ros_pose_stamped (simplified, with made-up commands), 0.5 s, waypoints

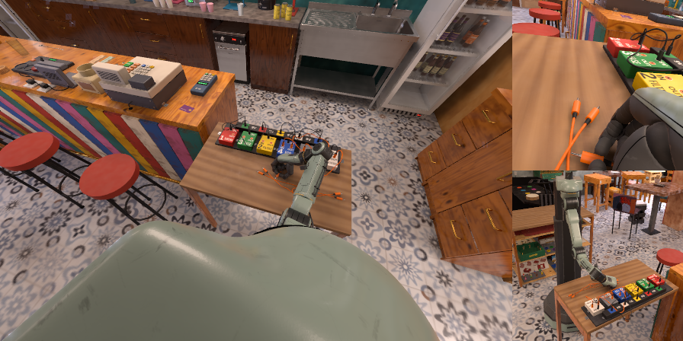R 538 241 -1, -41 5 -91, 13 99 0, 0, tips 23 43 128, 25 68 130, 8 53 82, -13 48 74. Base. Head 38 57. Camera 86 43 772, 44 34 -83, 61 -79 0
pose: {position: {x: 0.5375, y: 0.2414, z: -0.0011}, orientation: {x: -0.066, y: -0.976, z: -0.014, w: 0.209}}
gripper: {position: 0.0000}
thumb: {thumb_x: 0.0228, thumb_y: 0.0433, thumb_z: 0.1283}
index: {index_x: 0.0245, index_y: 0.0682, index_z: 0.1300}
middle: {middle_x: 0.0081, middle_y: 0.0525, middle_z: 0.0825}
ring: {ring_x: -0.0135, ring_y: 0.0484, ring_z: 0.0735}
base: {forward: 0.0000, left: 0.0000, turn_left: 0.000}
head: {pan: 0.655, tilt: 0.988}

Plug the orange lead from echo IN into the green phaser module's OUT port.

pose: {position: {x: 0.5376, y: 0.2416, z: 0.0048}, orientation: {x: -0.066, y: -0.976, z: -0.014, w: 0.209}}
gripper: {position: 0.0005}
thumb: {thumb_x: 0.0228, thumb_y: 0.0503, thumb_z: 0.1252}
index: {index_x: 0.0255, index_y: 0.0612, index_z: 0.1270}
middle: {middle_x: 0.0081, middle_y: 0.0526, middle_z: 0.0770}
ring: {ring_x: -0.0135, ring_y: 0.0502, ring_z: 0.0685}
head: {pan: 0.653, tilt: 0.988}
